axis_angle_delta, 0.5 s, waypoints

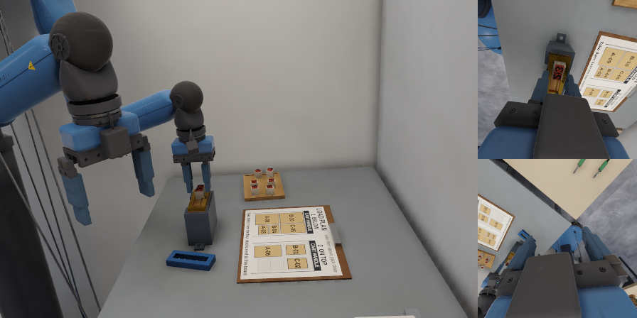R 650 2 294, 0 0 -100, 0 -100 0, 94. L 421 327 125, 0 0 -100, 75 66 0, 34. Base. Camera 1179 -246 557, -68 64 -36, 71 70 -9

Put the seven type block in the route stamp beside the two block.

right position: 0.0 0.0 0.0
left position: -3.4 17.7 -1.5; rotation: 0.20 0.11 -0.97 7.9; gripper: 2.6
base: 0.0 0.0 0.0
